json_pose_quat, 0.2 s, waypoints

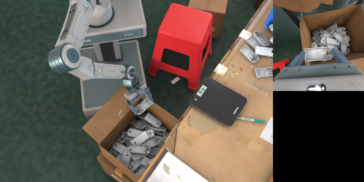R 451 151 642, 42 27 -87, 56 -83 1, 95. Camera 1111 80 2102, -46 3 -89, 15 99 -5
{"arm": {"position": [0.451, 0.151, 0.642], "rotation": [0.071, -0.924, -0.282, -0.249], "gripper": 0.095}}

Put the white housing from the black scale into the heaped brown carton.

{"arm": {"position": [0.469, 0.148, 0.632], "gripper": 0.091}}
